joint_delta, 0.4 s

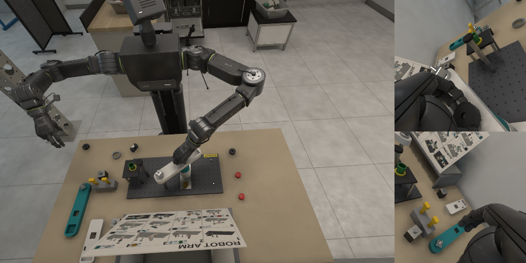R joints 129 104 -112 121 91 -71 -2, 399 -409 270, -1 0 -100, 94 35 -1, 80, tips 12 -8 104, 20 84 105, 5 85 105, -8 34 56, -18 32 51. L joints 93 51 -103 108 94 -42 -9, 498 109 173, 0 -1 -100, -44 90 -1, 31, tips 15 -17 104, 21 -62 105, 4 -60 106, -8 -36 47, -18 -35 43. Torso joints 750. Base. Camera 878 171 899, -59 2 -81, 7 100 -3

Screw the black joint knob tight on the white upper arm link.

R429507430516563605290483t500514502i500489501m500489499r500500499l500500498 L524529512522511474512507t499505500i500495500m500495500r500501500l501501501 B500500500
